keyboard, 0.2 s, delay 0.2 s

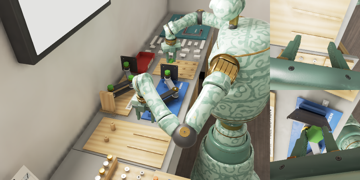R 156 838 1431, 0 100 0, 98 0 18, 33. L -19 850 924, 0 100 0, 92 0 -38, 60. Base. Camera 1018, -5 59 81, 100 8 0

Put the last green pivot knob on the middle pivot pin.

R> d1 f1 s36 q8 x10
